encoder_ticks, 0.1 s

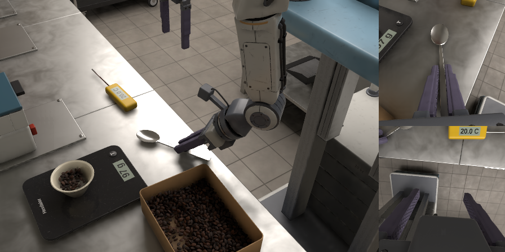R joints 23 17 141 0 22 -23, 532 -293 1082, 0 0 -100, 0 -100 0, 80. L joints -29 65 125 155 54 -6, 630 -105 920, 38 -60 -71, -85 -53 0, 11. Torso joints 877. Camera 960 449 1558, -40 -63 -67, -85 53 0
2312,2241,3647,2048,2304,1784,80,1717,2785,3474,3811,2664,1980,11,877

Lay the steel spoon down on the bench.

2312,2241,3647,2048,2304,1784,80,1719,2798,3467,3809,2674,1980,0,877
